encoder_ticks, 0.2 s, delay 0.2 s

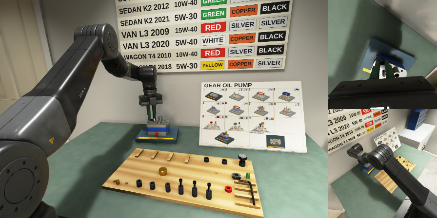R joints -4 68 35 1 76 -31, 785 -9 96, 0 1 -100, 58 -82 -1, 15. Torso joints 529. Base. Camera -94 -308 410, 93 25 -28, 24 -97 -5
1999,2827,2446,2054,2918,1694,15,529,0,0,2048

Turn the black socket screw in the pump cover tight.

1999,2829,2441,2054,2922,1105,15,529,0,0,2048
